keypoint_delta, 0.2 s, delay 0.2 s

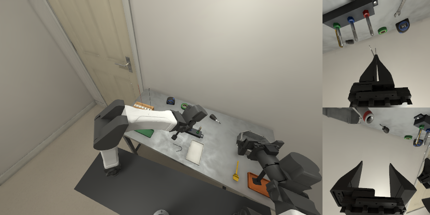R 410 501 203, 16 29 94, -99 8 14, 75. L 156 535 378, 35 51 79, -84 -20 50, 1. Camera 703, 0 76 65, 100 0 0

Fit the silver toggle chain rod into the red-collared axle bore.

L499531499504475510499467519
